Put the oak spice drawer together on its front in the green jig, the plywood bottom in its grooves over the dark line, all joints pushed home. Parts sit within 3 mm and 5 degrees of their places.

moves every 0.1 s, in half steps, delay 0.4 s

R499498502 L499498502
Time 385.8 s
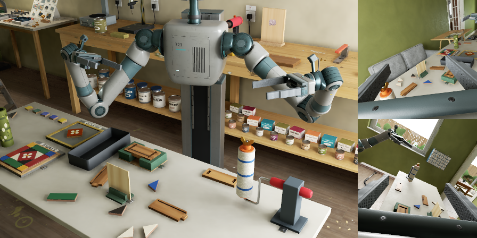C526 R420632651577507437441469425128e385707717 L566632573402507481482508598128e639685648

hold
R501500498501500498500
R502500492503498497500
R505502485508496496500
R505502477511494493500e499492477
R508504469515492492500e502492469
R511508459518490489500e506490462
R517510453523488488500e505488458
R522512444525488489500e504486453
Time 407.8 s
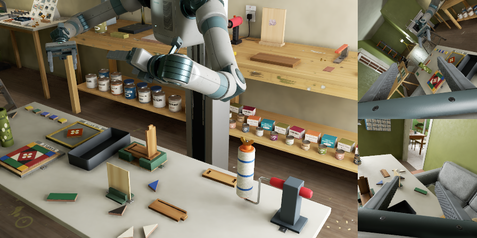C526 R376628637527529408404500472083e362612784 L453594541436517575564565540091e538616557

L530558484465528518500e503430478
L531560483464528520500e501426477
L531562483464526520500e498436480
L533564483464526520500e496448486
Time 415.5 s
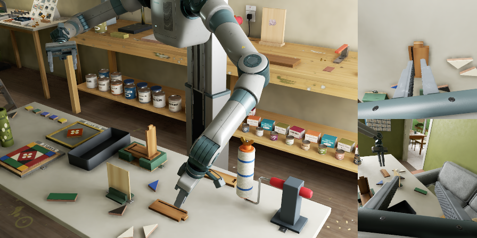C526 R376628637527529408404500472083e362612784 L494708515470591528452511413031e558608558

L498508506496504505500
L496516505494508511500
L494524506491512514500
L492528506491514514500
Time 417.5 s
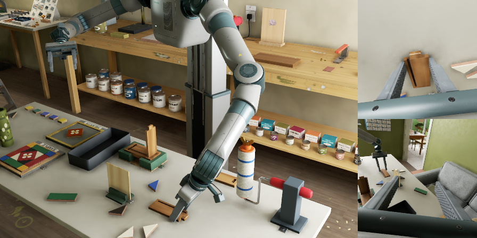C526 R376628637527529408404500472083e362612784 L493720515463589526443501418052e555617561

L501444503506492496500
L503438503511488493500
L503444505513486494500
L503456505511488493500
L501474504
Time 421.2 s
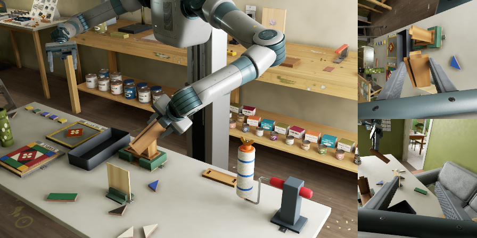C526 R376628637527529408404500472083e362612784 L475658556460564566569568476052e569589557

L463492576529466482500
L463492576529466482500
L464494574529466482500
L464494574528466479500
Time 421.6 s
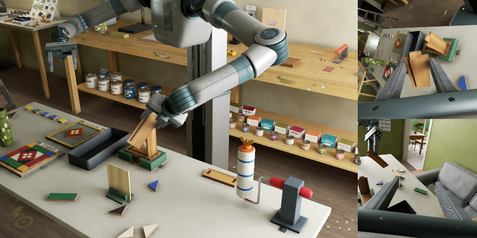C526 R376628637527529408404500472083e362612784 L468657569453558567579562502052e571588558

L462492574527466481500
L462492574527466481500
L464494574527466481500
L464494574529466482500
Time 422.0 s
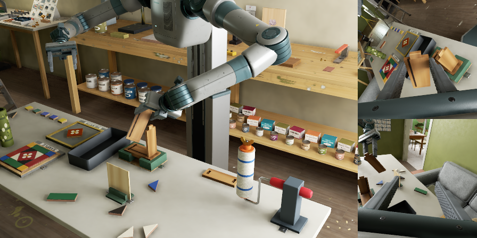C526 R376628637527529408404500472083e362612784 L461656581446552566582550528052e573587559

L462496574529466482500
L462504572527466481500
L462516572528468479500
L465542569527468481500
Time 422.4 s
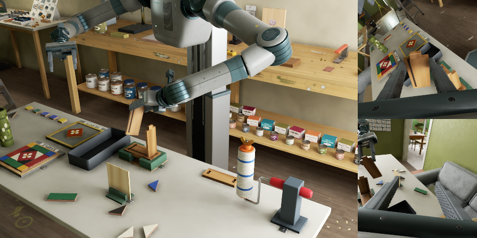C526 R376628637527529408404500472083e362612784 L455655594439549562579533551052e574588559

L469570566524470483500e458554495
L475598551519476487500
L485610535513484492500
L494602519
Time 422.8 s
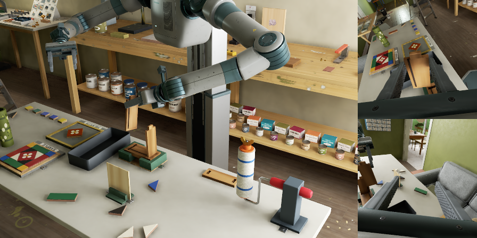C526 R376628637527529408404500472083e362612784 L448657606432546557569514570052e572591559

L499580508503496497500
L501546503
L502520501
hold
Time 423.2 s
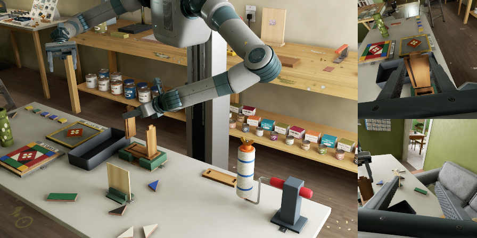C526 R376628637527529408404500472083e362612784 L443673614428545553560501580052e565602559

hold
hold
hold
hold
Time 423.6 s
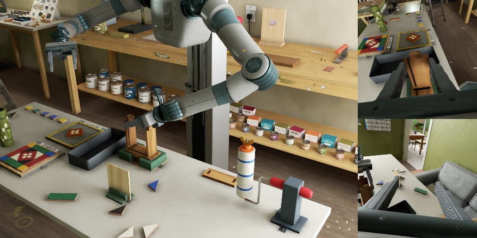C526 R376628637527529408404500472083e362612784 L443682615428545553559500581052e564610561

L502498501
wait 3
L502502501498500499500
L504506501498498499500
L504510501
L504510501
L501512503
L499512502
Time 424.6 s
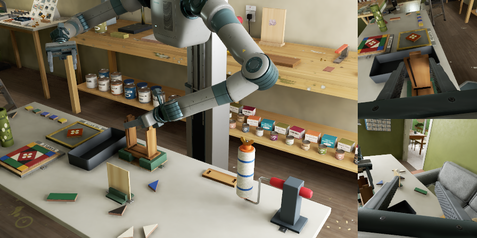C526 R376628637527529408404500472083e362612784 L443682614428545553559500581052e564610561

L501516503498500499500
L502516501
L502518501497500497500
L502518501
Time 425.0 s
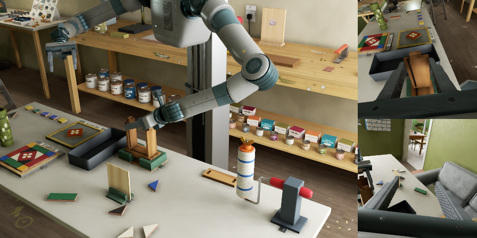C526 R376628637527529408404500472083e362612784 L444684614428546552558500581052e564611562

hold
hold
L502508501
L502502501498500499500
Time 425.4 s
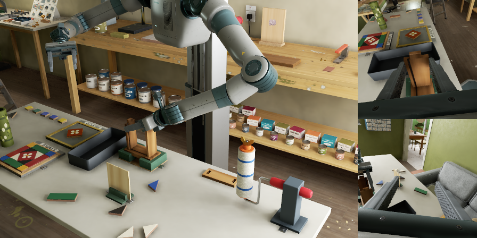C526 R376628637527529408404500472083e362612784 L443686614428546552559500581052e564613562

hold
hold
hold
hold
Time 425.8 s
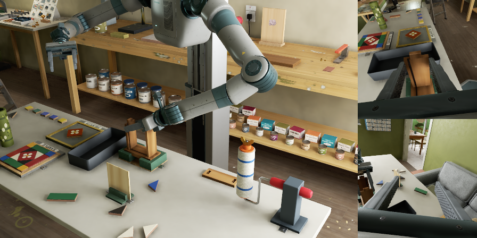C526 R376628637527529408404500472083e362612784 L443686614428546552559500581052e564613562

hold
L502498501500500500500
hold
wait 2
L501498503500500500531
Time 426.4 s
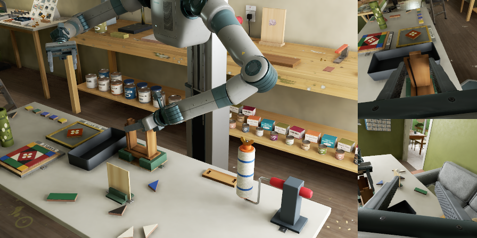C526 R376628637527529408404500472083e362612784 L443686614428546552559500581052e564613562

hold
hold
hold
hold
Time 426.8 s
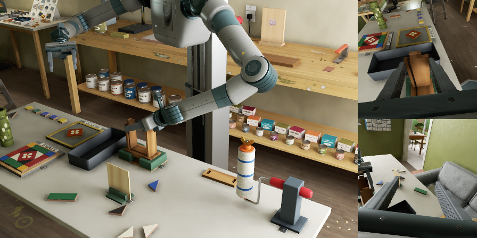C526 R376628637527529408404500472083e362612784 L443686614428546552559500581052e564613563

L505486497
L510468495
L515446492
L518432491
L516432490
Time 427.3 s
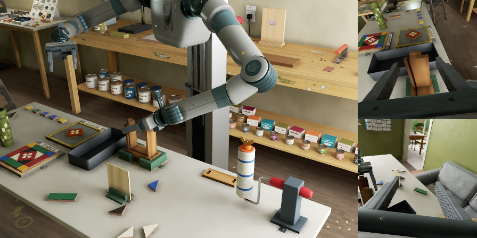C526 R376628637527529408404500472083e362612784 L443686614428546552559500581083e564613562

L514440494
L509460499
L504478499
hold
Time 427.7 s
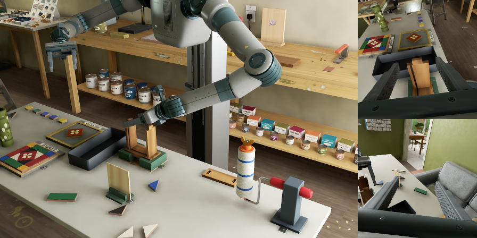C526 R376628637527529408404500472083e362612784 L446677613428546552558500581083e566606561

hold
hold
L498502479496500499488
L496504453495500496500
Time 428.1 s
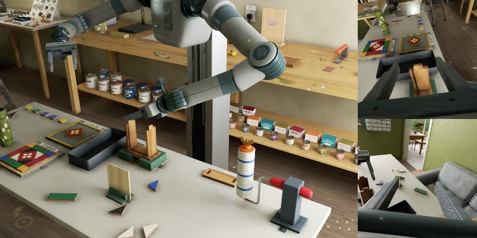C526 R376628637527529408404500472083e362612784 L447671612428546552559500581083e569600560

L493508416494500494500
L492510394494500494500
L489510377492500493500
L489512370490500493500
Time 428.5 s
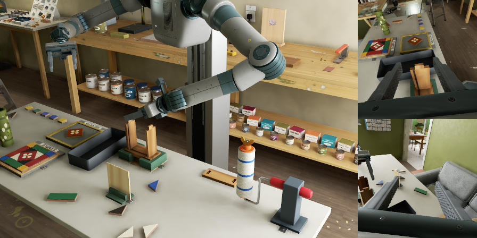C526 R376628637527529408404500472083e362612784 L447671610428547552559501581071e569600560

L488512368490500491500
L488512366490500491500
L488510366490498491500e461506485
L488510368490498491500
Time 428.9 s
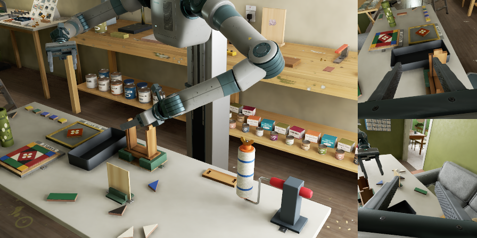C526 R376628637527529408404500472083e362612784 L445673591430552550559502581071e568599559

L488510372490498491500
L490510379490500493500
L492508401492500493500
L495506425494500494500
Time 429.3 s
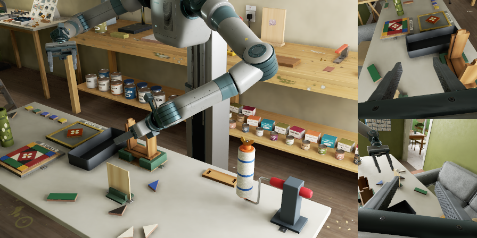C526 R376628637527529408404500472083e362612784 L443675568433558547559503581071e563600557

L497504457495498496500
hold
hold
L501498503498500499500
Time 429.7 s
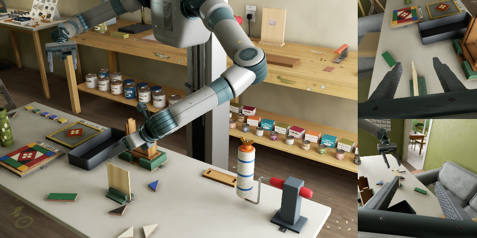C526 R376628637527529408404500472083e362612784 L441677548436563544559504580071e555602555

L501498503
hold
L499500502500500500460
L496512505500500500460
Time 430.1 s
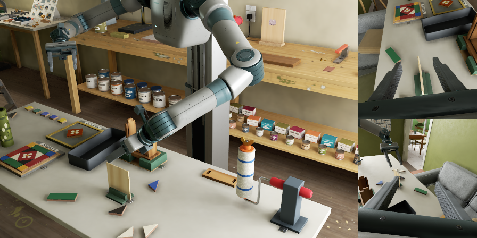C526 R376628637527529408404500472083e362612784 L441678544436564543559504581071e552603555

L491528508500500500463
L488544513
L485552514
L488552511
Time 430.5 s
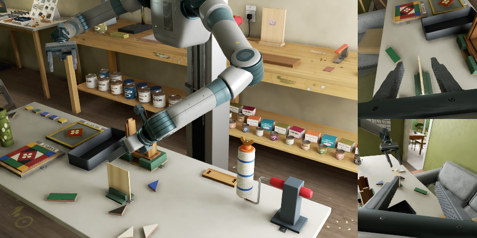C526 R376628637527529408404500472083e362612784 L440678544437564543559504581048e552603555

L491546508
L496540505
L499530504
L501518503
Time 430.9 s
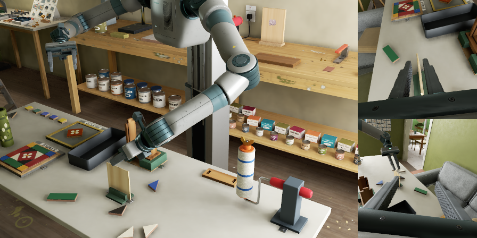C526 R376628637527529408404500472083e362612784 L438686545437564543559504581026e549607555

hold
hold
hold
L501498503500500500474
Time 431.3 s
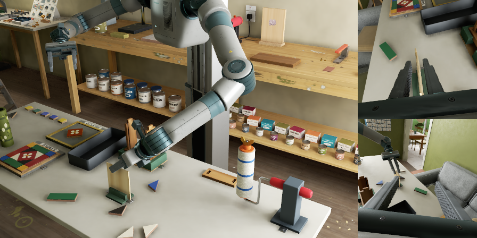C526 R376628637527529408404500472083e362612784 L437693546437564543559504581026e546612556

hold
hold
hold
L499494502
L499476502
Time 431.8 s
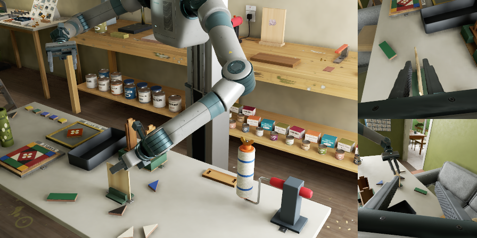C526 R376628637527529408404500472083e362612784 L438693546437564543559504581014e546612557

L501452503e509470490
L501418503
L502396507
L506388527
L512394554
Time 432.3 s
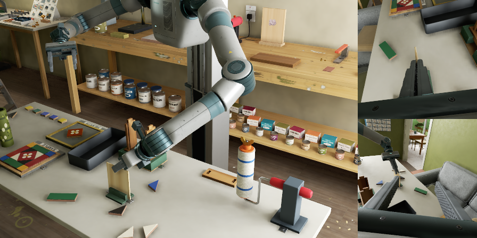C526 R376628637527529408404500472083e362612784 L437692546437564543559504581003e546612557

L518408581503500499500
L522422602
L523434612
L524440617
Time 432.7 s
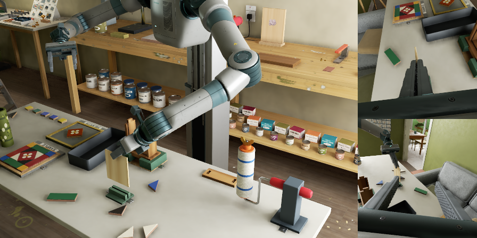C526 R376628637527529408404500472083e362612784 L438677547437565543559504581003e551603554

L523446619504502499500
L524448621
L524450621
L526454622503500499500
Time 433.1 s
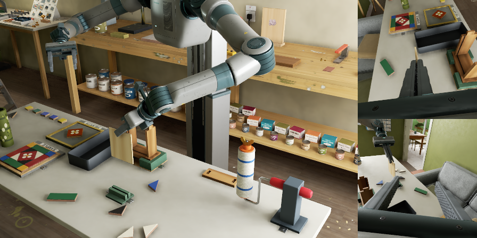C526 R376628637527529408404500472083e362612784 L441663562437565543558503581003e562593555

L525462619
L525474613
L518494588
L512512561
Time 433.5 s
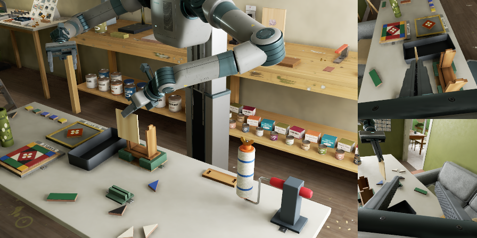C526 R376628637527529408404500472083e362612784 L445654582438565544559502581003e569586557

L507516532
L504512514502500501500
hold
hold
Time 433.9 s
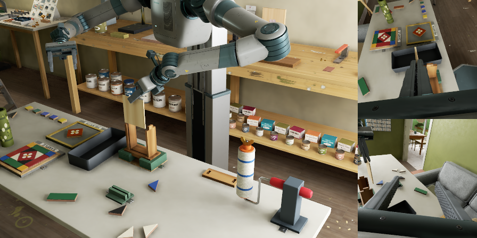C526 R376628637527529408404500472083e362612784 L449650601438565544558501581003e572584558

hold
L501500503501500498500
L499504502
L499506502
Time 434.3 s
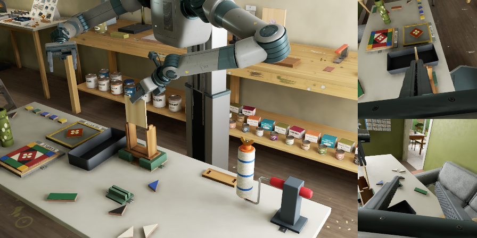C526 R376628637527529408404500472083e362612784 L449652605438564545558501581003e571585558

L499510502
L501510503
L501510503
L502508501
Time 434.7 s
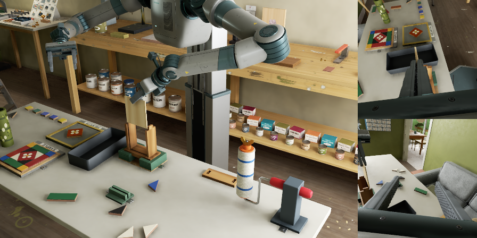C526 R376628637527529408404500472083e362612784 L449653605438564545558500581003e571585558

L502510501
hold
hold
hold
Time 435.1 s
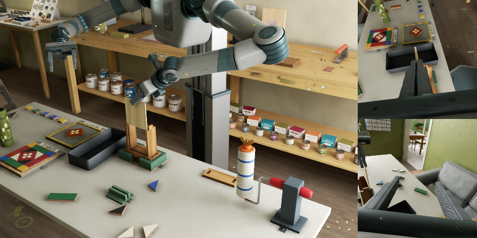C526 R376628637527529408404500472083e362612784 L449654605438564545558500581003e571586557

hold
hold
L501516503
L501532503
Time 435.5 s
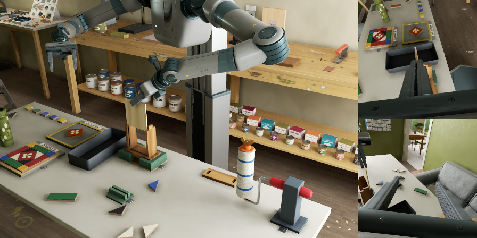C526 R376628637527529408404500472083e362612784 L449655605438564545558500581003e571587557

L501550504e482520496
L501562504
L499570504
L499576504
L501576504
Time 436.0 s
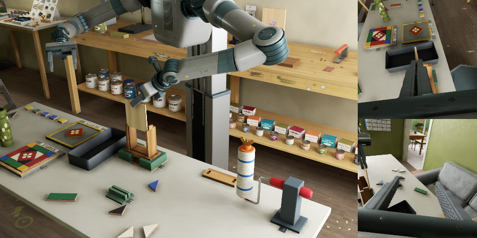C526 R376628637527529408404500472083e362612784 L449657604438565545558500581003e570587557

L501574504
L504568501
L507560498
L507546498
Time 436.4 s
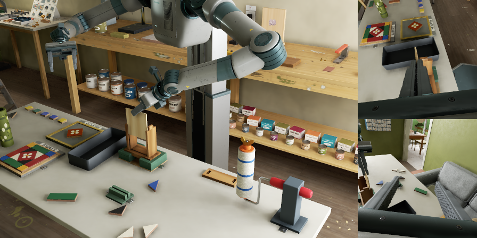C526 R376628637527529408404500472083e362612784 L449667604438564545559500581003e568591557

L504530501
L501522503
L502520501
L502520501
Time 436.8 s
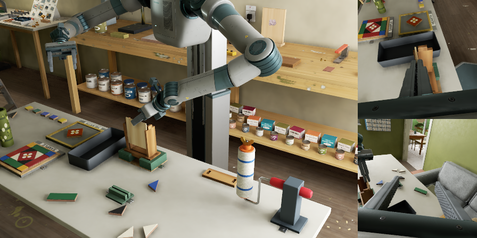C526 R376628637527529408404500472083e362612784 L449678605438564545559500581003e565597557

L501520503
L501520503499502497500
L501518504
L501516504
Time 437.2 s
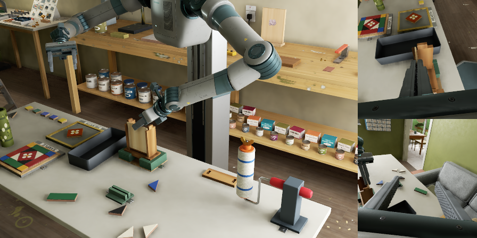C526 R376628637527529408404500472083e362612784 L449682605438564545558500581003e565599558

L501512503499500497500
L501506503
L501500503
hold
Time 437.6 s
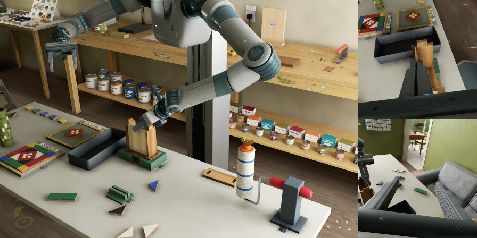C526 R376628637527529408404500472083e362612784 L449684604438564545559500581003e564600558

hold
hold
L501498503500500500500
hold
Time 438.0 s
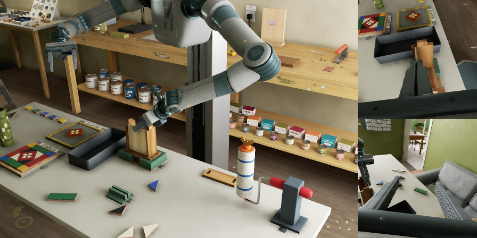C526 R376628637527529408404500472083e362612784 L449684604438564545559500581003e564600558

hold
hold
L501498503500500500522
hold
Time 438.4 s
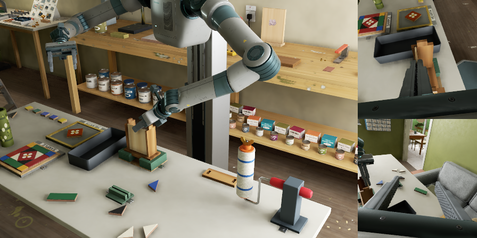C526 R376628637527529408404500472083e362612784 L449684605438564545559500581003e564600558

L501498503
hold
hold
L504488499
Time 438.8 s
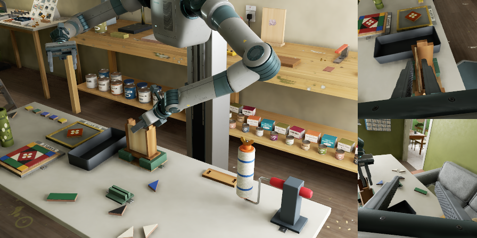C526 R376628637527529408404500472083e362612784 L449684605438564545559500581025e564600558

L509472497
L513454492
L518442491
L516442490
L514450494
L509466497
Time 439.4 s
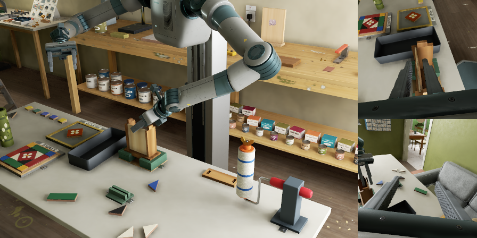C526 R376628637527529408404500472083e362612784 L450682604438564545559499581025e565599558

hold
hold
hold
hold
